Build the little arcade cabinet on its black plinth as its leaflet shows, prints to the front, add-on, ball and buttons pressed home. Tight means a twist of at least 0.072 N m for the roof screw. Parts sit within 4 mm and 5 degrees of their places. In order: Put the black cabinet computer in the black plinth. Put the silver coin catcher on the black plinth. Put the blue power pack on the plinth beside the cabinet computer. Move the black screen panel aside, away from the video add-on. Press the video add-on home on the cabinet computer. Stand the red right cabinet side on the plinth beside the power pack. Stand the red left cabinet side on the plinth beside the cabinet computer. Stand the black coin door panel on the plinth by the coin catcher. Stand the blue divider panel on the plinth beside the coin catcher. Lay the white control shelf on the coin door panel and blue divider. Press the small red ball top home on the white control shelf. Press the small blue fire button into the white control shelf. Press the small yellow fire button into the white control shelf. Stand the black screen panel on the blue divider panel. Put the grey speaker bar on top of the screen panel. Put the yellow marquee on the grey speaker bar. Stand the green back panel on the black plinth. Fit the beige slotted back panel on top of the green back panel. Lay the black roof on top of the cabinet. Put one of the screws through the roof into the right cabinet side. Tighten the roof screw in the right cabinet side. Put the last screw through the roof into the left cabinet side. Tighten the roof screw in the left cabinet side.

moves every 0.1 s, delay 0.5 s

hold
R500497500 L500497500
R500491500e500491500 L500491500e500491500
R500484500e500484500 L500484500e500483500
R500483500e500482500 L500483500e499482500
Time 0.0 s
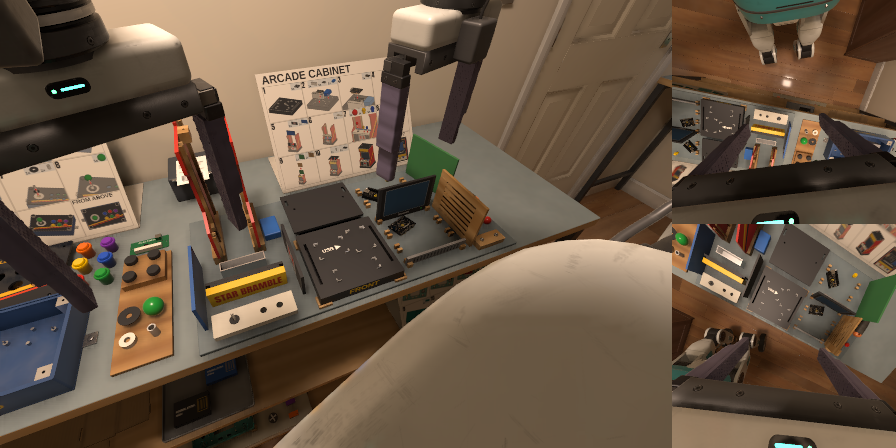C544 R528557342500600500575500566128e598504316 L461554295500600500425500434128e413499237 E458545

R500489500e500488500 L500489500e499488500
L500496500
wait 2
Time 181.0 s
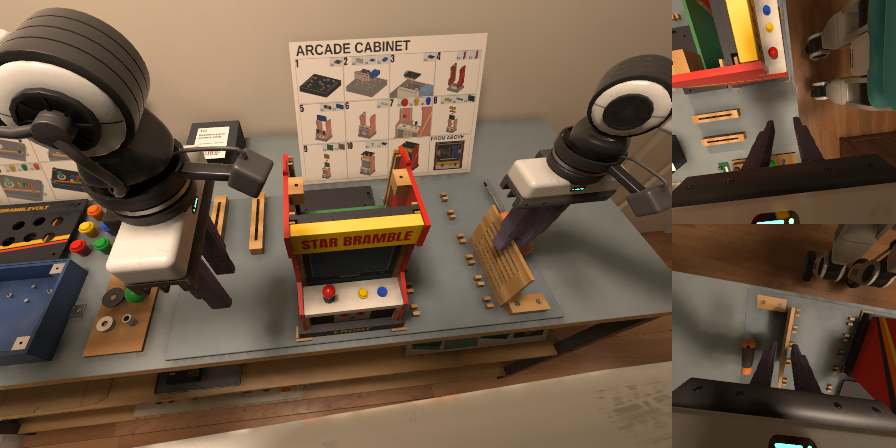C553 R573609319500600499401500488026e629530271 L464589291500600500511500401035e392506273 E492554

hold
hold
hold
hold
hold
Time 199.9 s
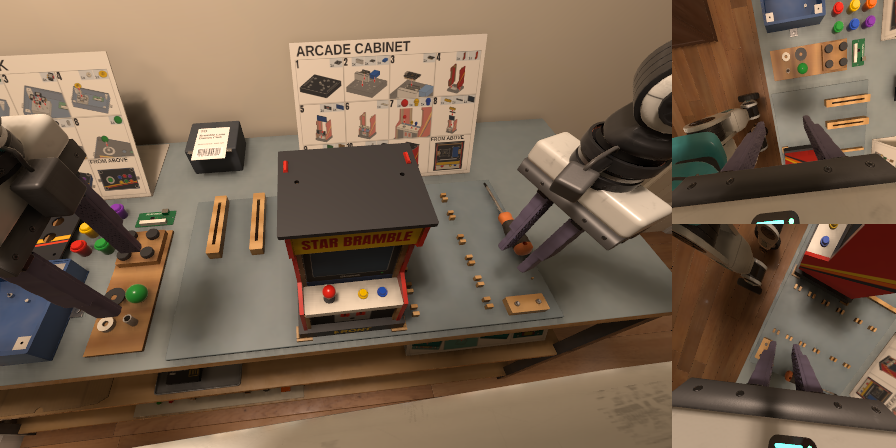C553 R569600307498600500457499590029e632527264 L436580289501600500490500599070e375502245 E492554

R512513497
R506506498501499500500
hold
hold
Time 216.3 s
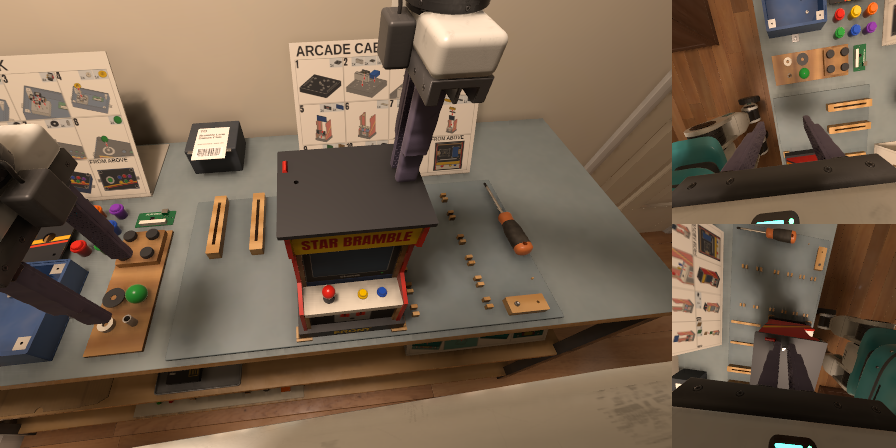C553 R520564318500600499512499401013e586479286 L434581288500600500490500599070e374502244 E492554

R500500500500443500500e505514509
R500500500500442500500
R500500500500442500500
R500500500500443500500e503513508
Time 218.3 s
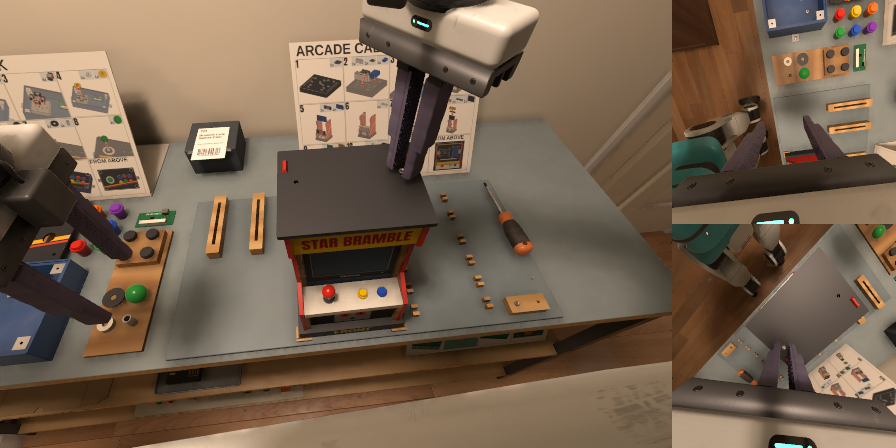C553 R520563318500600500424500565013e593505300 L434581288500600500490500599070e374502244 E492554

R500502500500467500500
R500501500500489500500
R500500500
hold
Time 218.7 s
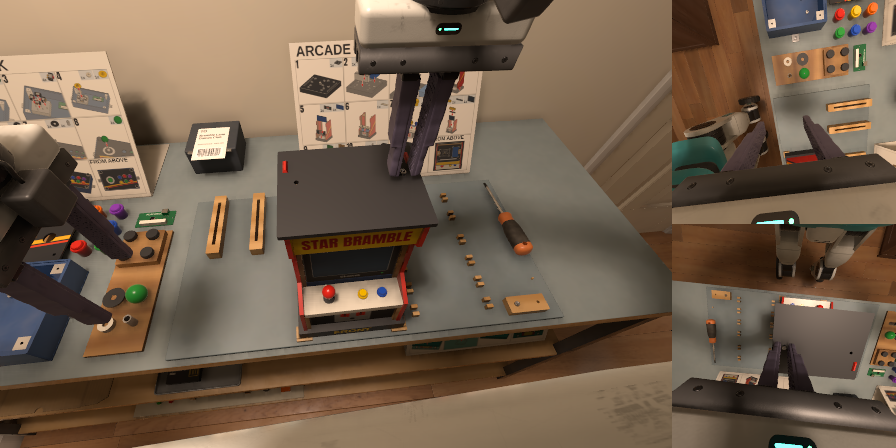C553 R520563318500600500401500483013e592510302 L434581288500600500490500599070e374502244 E492554

hold
hold
hold
R500500500500524500500e501494498
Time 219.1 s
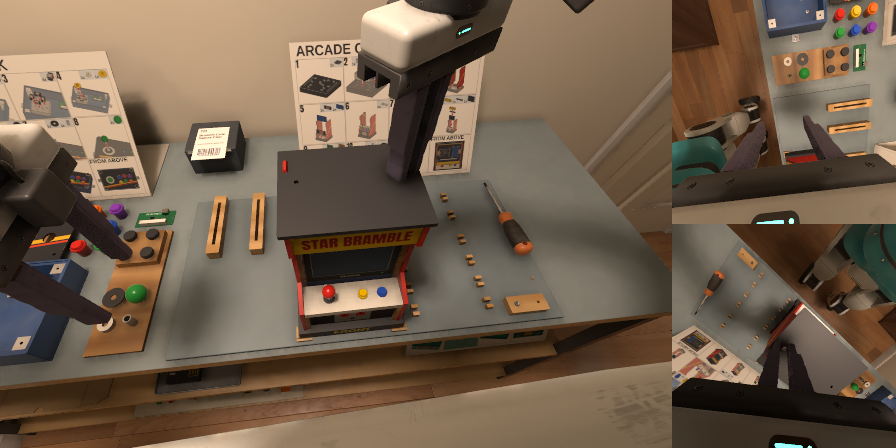C553 R520564318500600500423500437013e592512303 L434581288500600500490500599070e374502244 E492554

R500500500500549500500
R500500500500557500500
R500500500500557500500e501490496
R500500500500557500500
R500500500500558500500e500489495
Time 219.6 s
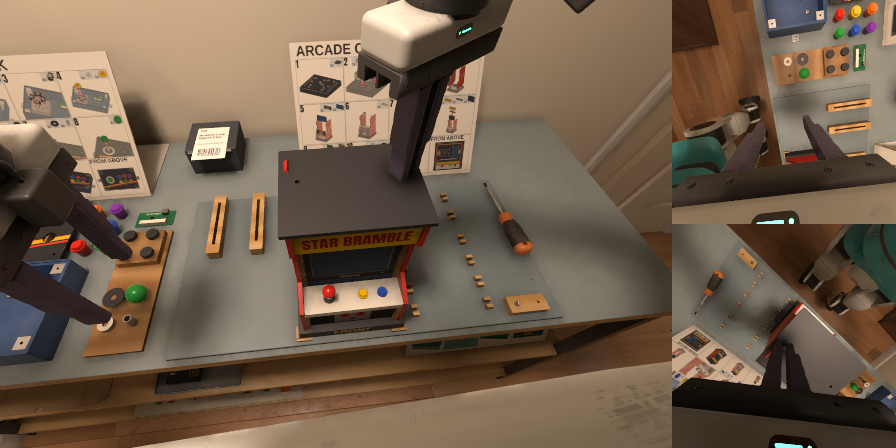C553 R520564318500600500420500441008e592512303 L434581288500600500490500599070e374502244 E492554

R500500500500558500500
R500500500500557500500e501489495
R500500500500557500500
R500500500500558500500
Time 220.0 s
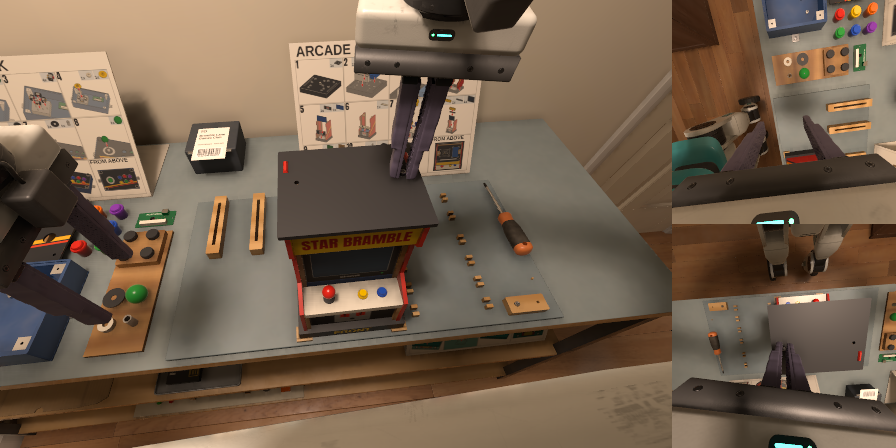C553 R520564318500600500402500522008e593508302 L434581288500600500490500599070e374502244 E492554

R500500501500558499500e498488495
R500500501500557500500
R500500501500557500500e499488494
R500500500500558500500
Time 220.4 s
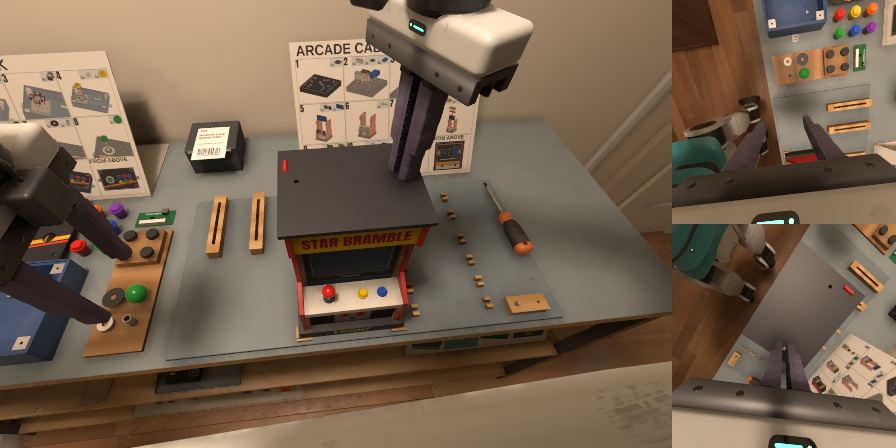C553 R520564317500600500455500589008e593504300 L434581288500600500490500599070e374502244 E492554

R500500500500558500500e498487494
R500500501500557500500
R500500501500557500500e497487493
R500500500500558500500
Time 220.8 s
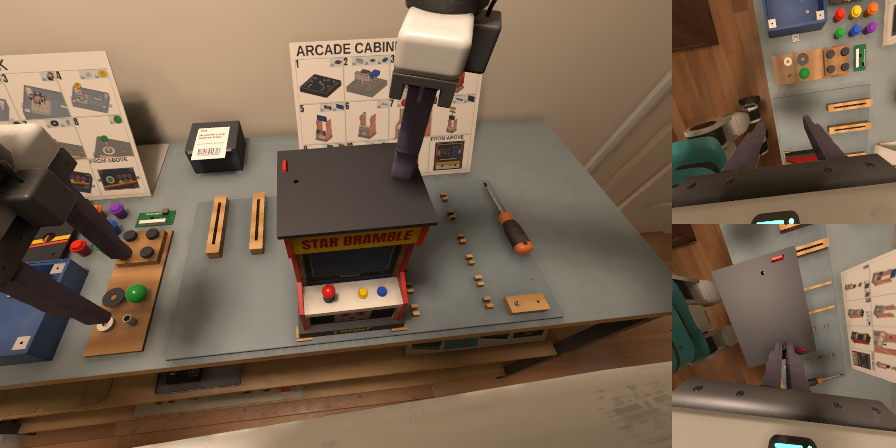C553 R520564318500600500540500592008e593499298 L434581288500600500490500599070e374502244 E492554

R500500500500558500500e496486492
R500500501500557500500
R500500501500557500500e494485491
R500500500500557500500
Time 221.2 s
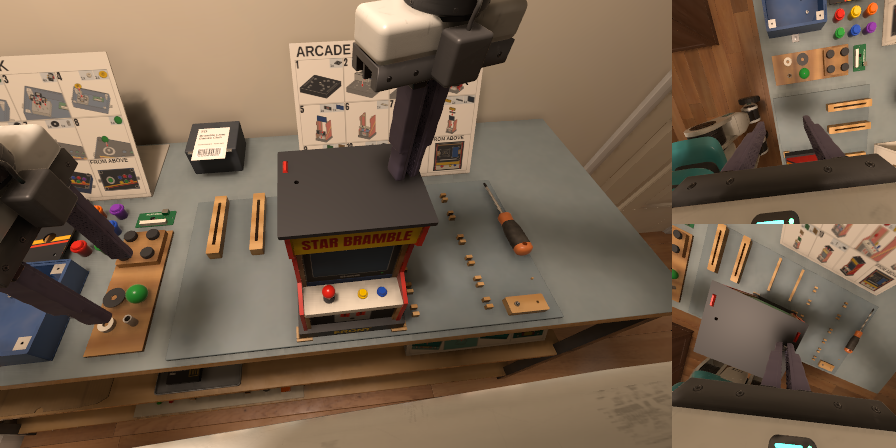C553 R520564318500600500596500528008e592494295 L434581288500600500490500599070e374502244 E492554

R500500500500558500500e493484489
R500500500500554500510
R500500501500533500506
R500500500500511500500
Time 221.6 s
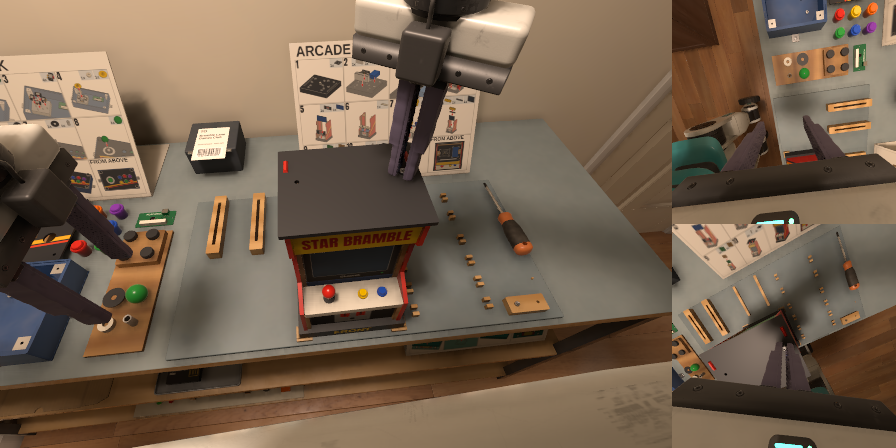C553 R520564318500600500583500444008e590488292 L434581288500600500490500599070e374502244 E492554

hold
hold
hold
R500500500500496500500
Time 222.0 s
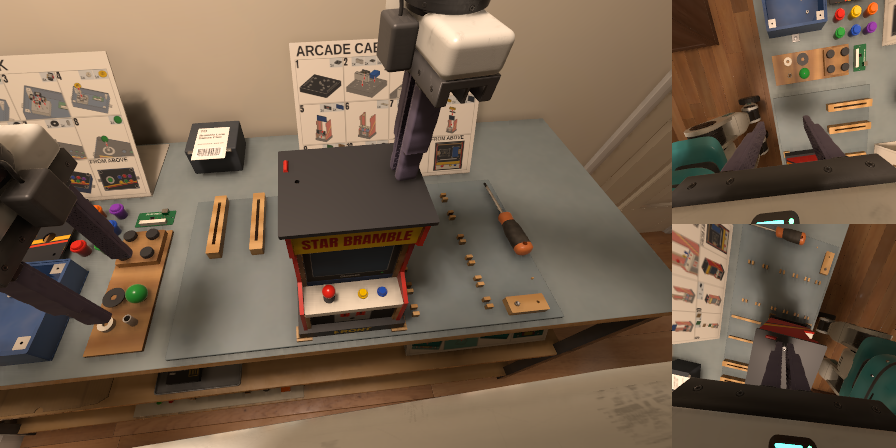C553 R520564318500600500516500401008e587481287 L434581288500600500490500599070e374502244 E492554

R500499500500475500500
R500497500500453500500e506511507
R500498500500444500500
R500499500500443500500e506514509
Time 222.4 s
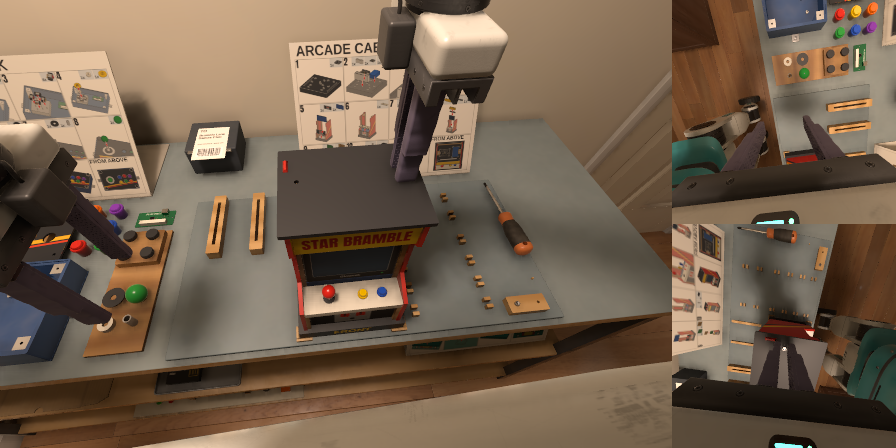C553 R520564318500600500512500401014e587480287 L434581288500600500490500599070e374502244 E492554

R500500500500443500500
R500500500500443500500e504514509
R500501500500442500500
R500501500500442500500e503513508
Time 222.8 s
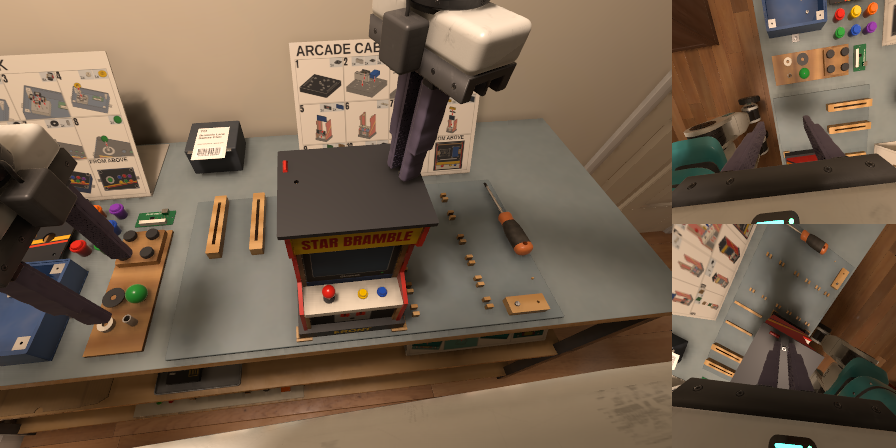C553 R520563318500600500557500418014e588483288 L434581288500600500490500599070e374502244 E492554

R501500500500443500500
R500500500500443500500e502511506
R500501500500442500500
R500500500500442500500
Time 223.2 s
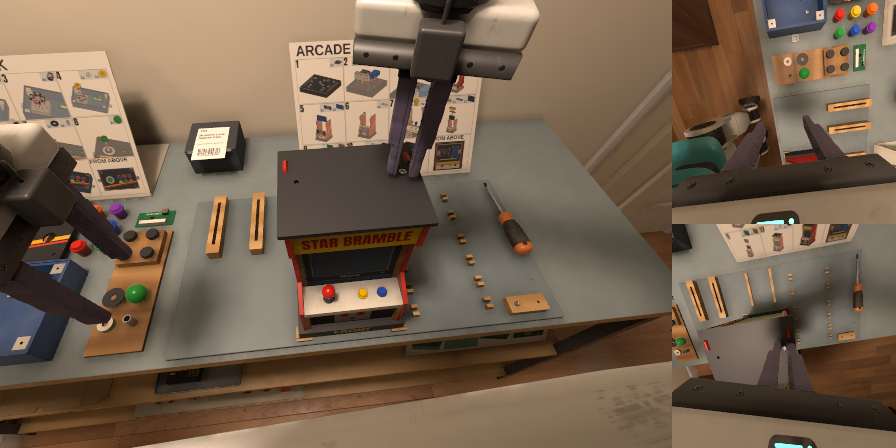C553 R520563318500600500600500491014e591490293 L434581288500600500490500599070e374502244 E492554

R500500500500443500500e500510505
R500500500500443500500
R500500500500442500500
R500500500500442500500e500510505
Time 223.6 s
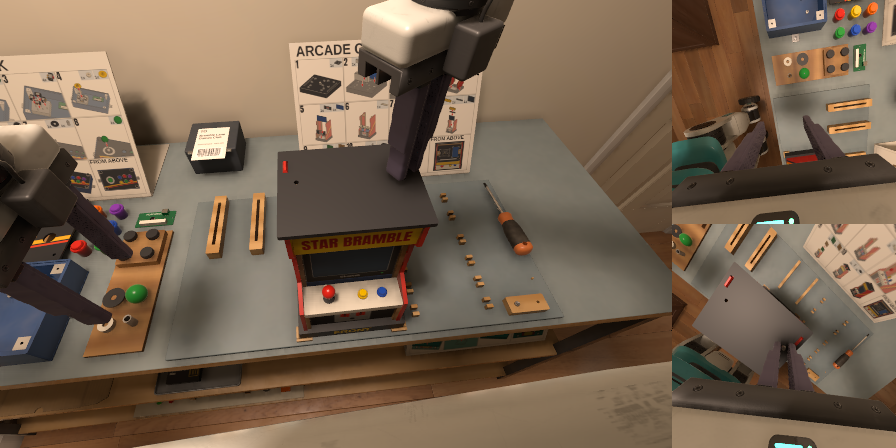C553 R520563318500600500570500571014e592495296 L434581288500600500490500599070e374502244 E492554

R500500500501443500500
R500500500501443500500e500509504
R500501500500442500500
R500500500500442500500e499509504
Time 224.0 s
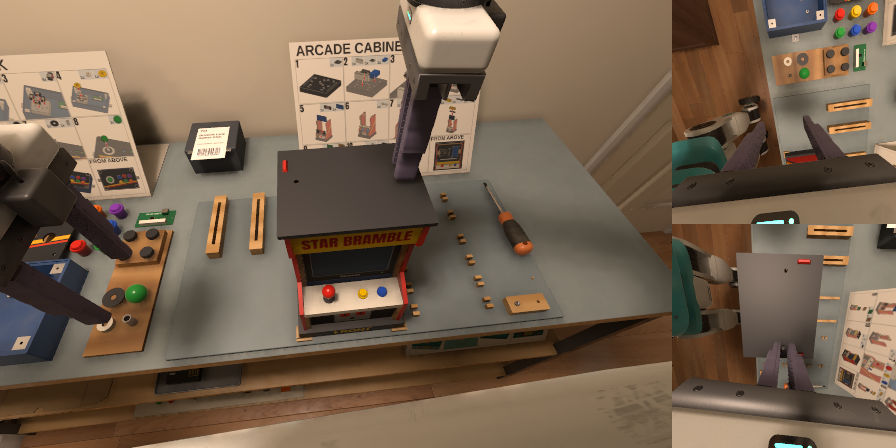C553 R520563318500600499490501600014e593501298 L434581288500600500490500599070e374502244 E492554

R500500500500442500500
R500500500500442500500e499508503
R499502500500443500500
R499503500500447500486
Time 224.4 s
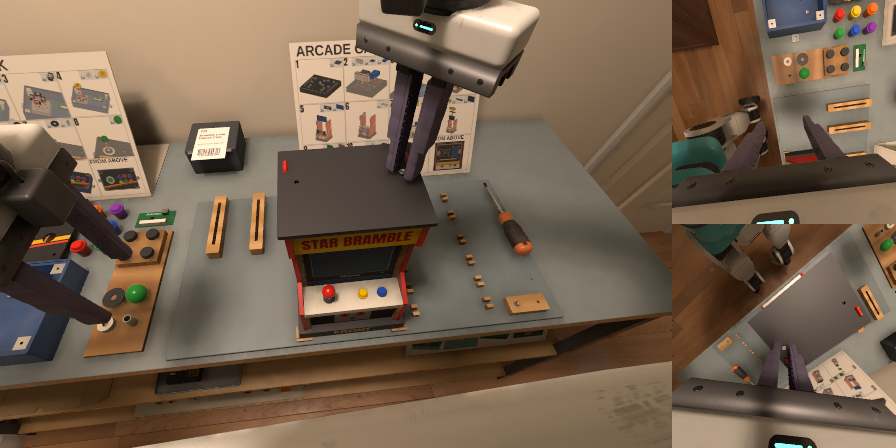C553 R520563318500600500417500556014e593505301 L434581288500600500490500599070e374502244 E492554

R500502500500467500500
R500501500500488500500
hold
hold
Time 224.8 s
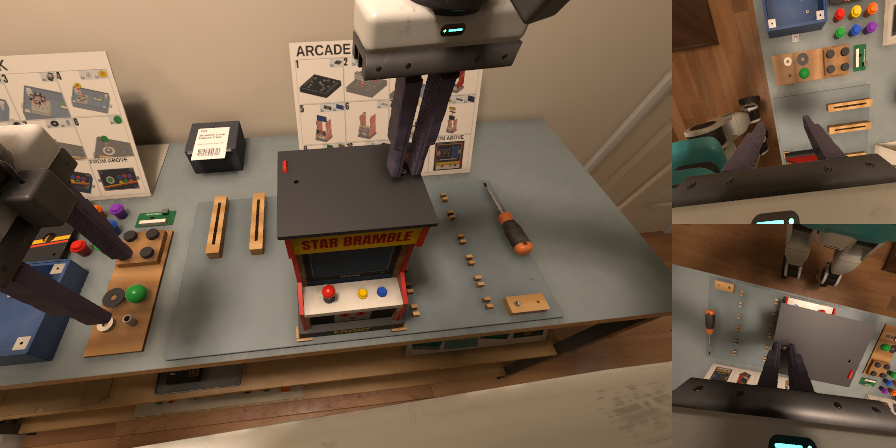C553 R520563318500600500404500471014e592509302 L434581288500600500490500599070e374502244 E492554

hold
hold
hold
R500500500499525500500e502493497
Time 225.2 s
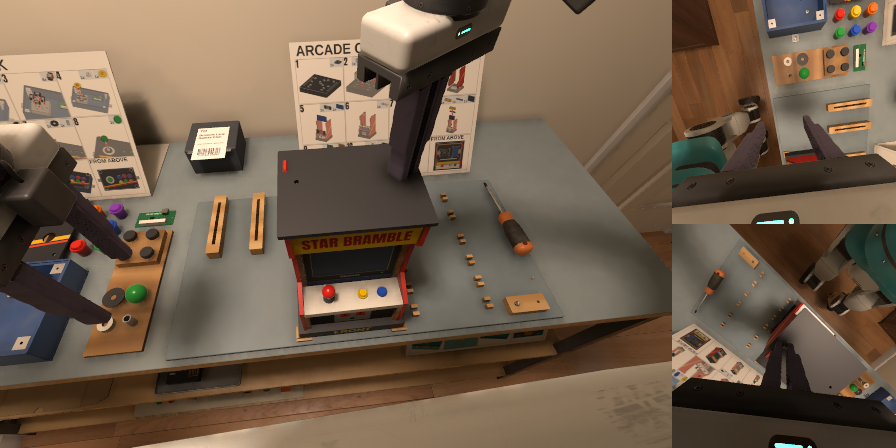C553 R520564318500600500424500435008e592513304 L434581288500600500490500599070e374502244 E492554

R500500500500549500500
R500500500500557500500
R500500500500557500500e502490496
R500500500500557500500
R500500500500558500500
R500500500500558500500e501490496
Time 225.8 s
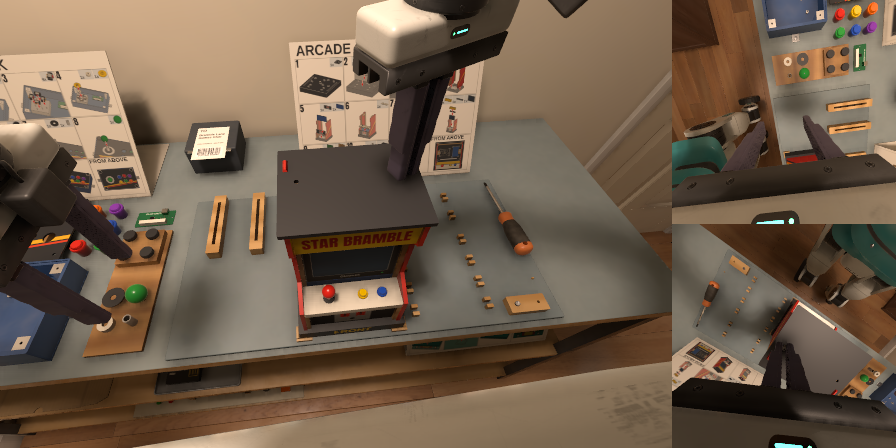C553 R520564318500600499409500458007e592511303 L434581288500600500490500599070e374502244 E492554

R500500500500557500500
R500500500500557500500e500489495
R500500500500558499500
R500500501500558499500e499488495
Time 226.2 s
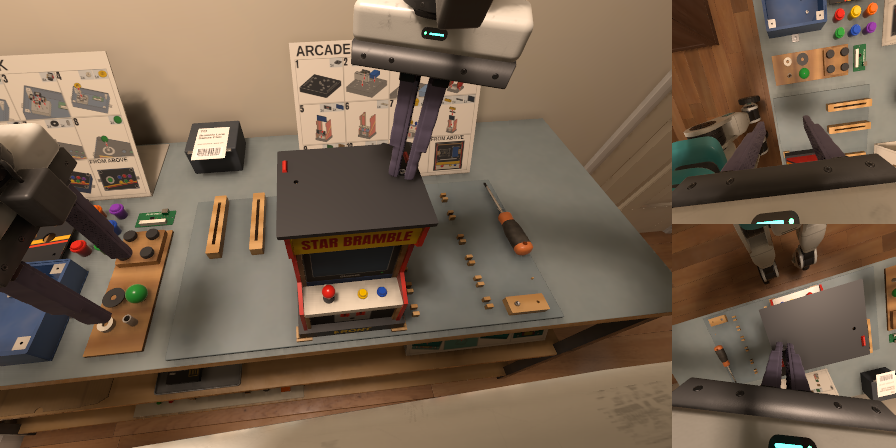C553 R520564318500600500409500542007e593508302 L434581288500600500490500599070e374502244 E492554

R500500501500557500500
R500500500500557500500e500489494
R500500500500558500500
R500500501500558500500e498487494
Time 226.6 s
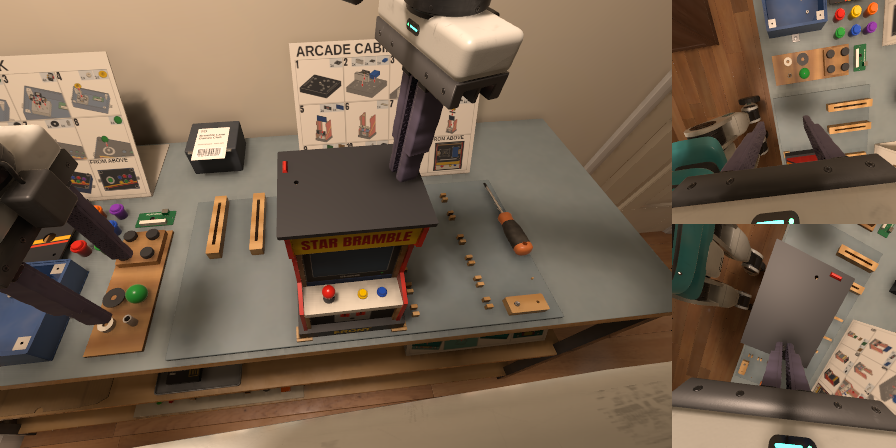C553 R520564317500600500475500597007e593503300 L434581288500600500490500599070e374502244 E492554

R500500501500558500500
R500500501500557500500
R500501500500557500500e497486492
R500501500500558500500
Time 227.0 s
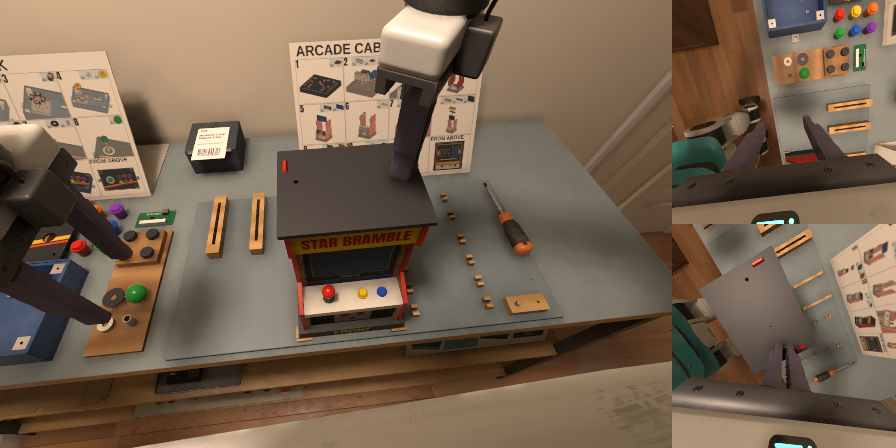C553 R520564317500600500558500581007e592498297 L434581288500600500490500599070e374502244 E492554

R500501500500558500500
R500500501500557500500e495486491
R500500501500557499500
R500500500500558499500e493484490
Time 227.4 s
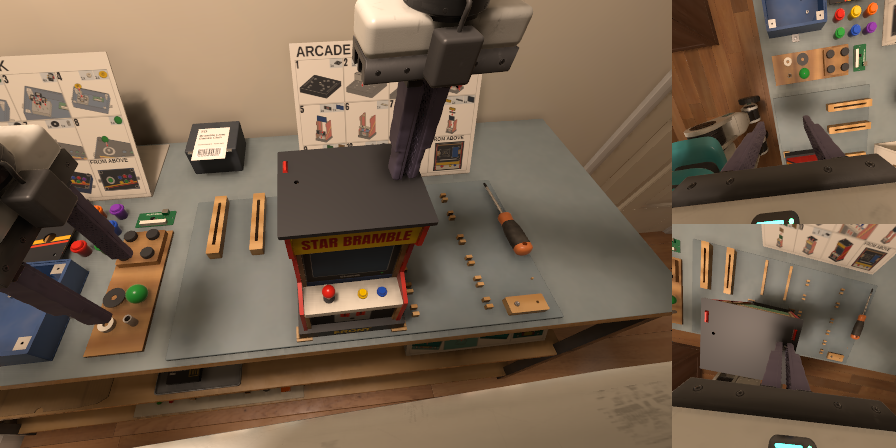C553 R520564318500600499600500507007e592494295 L434581288500600500490500599070e374502244 E492554

R500500500500554500510
R501500500500533500506
hold
R500500501501501500500
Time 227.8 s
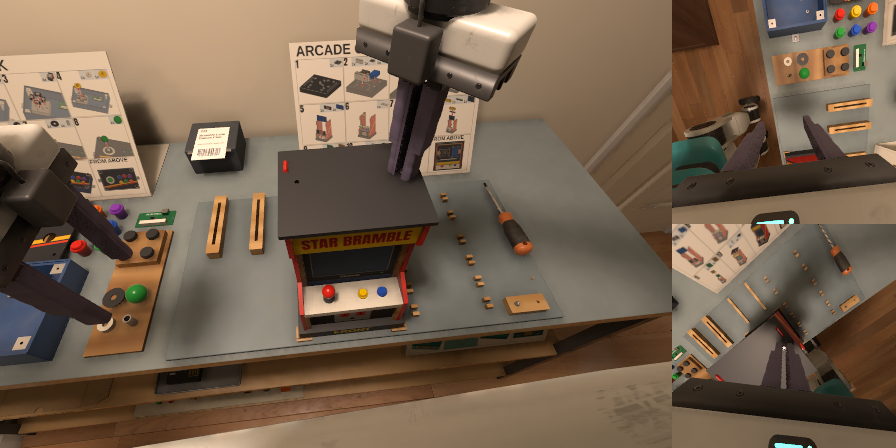C553 R520564318500600499569500428007e590487291 L434581288500600500490500599070e374502244 E492554

hold
R500500500500500500500
R500500500500496500500
R500499500500475500500e502505503
